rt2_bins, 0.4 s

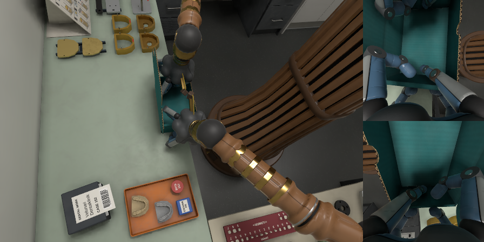R 590 -77 875, 7 -10 -99, 69 -71 11, 19, tips 0 -1 179, 34 0 132, -4 38 134, -38 3 134. L 593 101 860, 11 -49 -86, -73 -63 26, 14, tips 0 -1 178, 35 0 132, 0 -34 132, -34 0 132. Base. Camera 744 397 1624, -19 -37 -91, -97 20 12

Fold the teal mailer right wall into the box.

0 126 129 132 180 127 126 255 128 129 128 128 128 128 126 127 129 130 127 126 128 129 128 121 128 129 220 128 128 128 128 128 128 128 128 128 128 128 128 128 128 128
